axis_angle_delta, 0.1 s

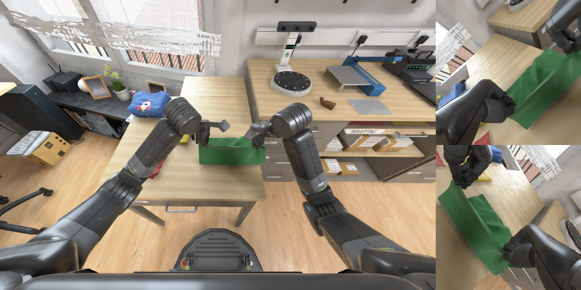R 452 -151 876, -9 -10 -99, 94 32 -11, 0, tips 13 43 125, 23 51 126, 3 51 126, -12 46 122, -28 88 110. L 458 54 886, -11 2 -99, -97 21 11, 0, tips 15 -42 125, 24 -51 126, 4 -48 125, -12 -47 122, -28 -49 109. Base. Head 0 49. Camera 104 0 1339, 60 0 -80, 0 -100 0

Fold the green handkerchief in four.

right position: 2.5 -0.1 -0.9; rotation: -0.52 0.79 0.34 5.9; thumb: 0.4 2.1 -0.9; index: -0.3 -1.4 -0.6; middle: 0.1 -0.7 -0.4; ring: 0.0 0.1 0.0; little: 0.0 0.1 -0.1
left position: 2.8 0.0 -1.1; rotation: 0.21 0.97 0.09 5.2; thumb: 0.2 -2.2 -0.9; index: -0.4 1.5 -0.6; middle: 0.1 0.5 -0.3; little: 0.0 -0.1 0.0
base: 0.0 0.0 0.0
